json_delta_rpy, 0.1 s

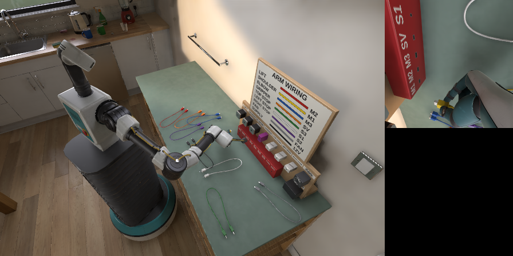R 496 -492 92, 87 47 -18, -14 -11 -98, 1, tips 17 35 124, 16 56 126, 6 45 62, -11 43 56, -22 42 51. Base. Camera -275 -898 1039, 51 47 -72, 62 -78 -6

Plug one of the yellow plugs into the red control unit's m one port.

{"arm": {"position": {"x": 5.3, "y": -2.8, "z": -9.4}, "rotation": {"roll": 2.2, "pitch": -0.1, "yaw": -0.8}, "grip": 0.00, "thumb": {"thumb_x": -0.8, "thumb_y": -5.5, "thumb_z": 3.5}, "index": {"index_x": -1.3, "index_y": 5.0, "index_z": 3.6}}}
